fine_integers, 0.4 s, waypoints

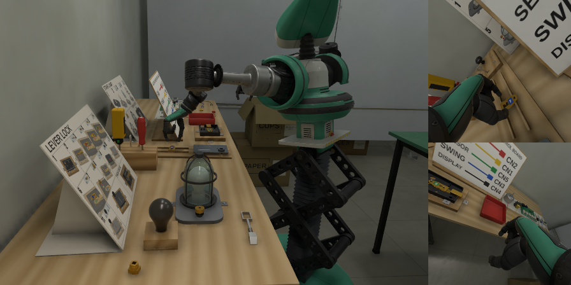R 539 -267 158, 1 0 -100, 87 49 1, 34, tips 15 13 125, 15 80 126, 6 44 74, -10 40 66, -21 39 59. L 469 341 59, -14 15 -98, -74 -67 1, 19, tips 15 -23 125, 15 -70 125, 6 -43 74, -10 -41 66, -22 -39 59. Base. Camera -545 1264 488, 61 -73 -31, -76 -65 4
53861,-26742,15844,15764,27036,79,3413,1546,1271,12472,1505,7985,12559,611,4384,7397,-962,4025,6599,-2123,3869,5915,46935,34145,5853,-27884,12338,2952,1901,1502,-2288,12461,1499,-7030,12509,637,-4347,7377,-1026,-4056,6570,-2175,-3930,5928,0,0,0

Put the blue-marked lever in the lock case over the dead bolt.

53833,-26740,15824,15766,27038,77,3433,1536,1281,12472,1589,8051,12559,612,4385,7406,-968,4040,6544,-2098,3867,5895,46778,34974,4110,-27987,11982,2959,1918,1515,-2269,12462,1487,-6986,12502,605,-4382,7320,-1034,-4074,6499,-2141,-3929,5897,0,5,1
